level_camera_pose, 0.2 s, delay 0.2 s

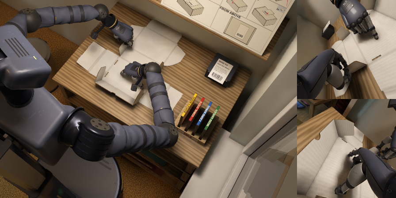R -37 1436 748, 0 100 1, -79 -1 61, 75, tips 15 -15 121, 16 105 124, 6 43 74, -10 40 66, -21 39 59. L -69 1395 927, 10 98 15, -89 2 46, 0, tips 17 -37 106, 19 -51 108, 6 -44 71, -10 -40 63, -21 -40 57. Base. Camera 2228, 3 91 41, 100 -3 0
R491859437500600501421499561075t500500500i500500500m500500500r500500500l500500500 L483849482510598515411502546000t500500500i500500500m500500500r500500500l500500500 B500500500

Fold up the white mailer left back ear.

R491864436500600500421500561060t498510503i500486503 L480846477513597521411502546000t502486493i503513491m500500495r500500495l500500497
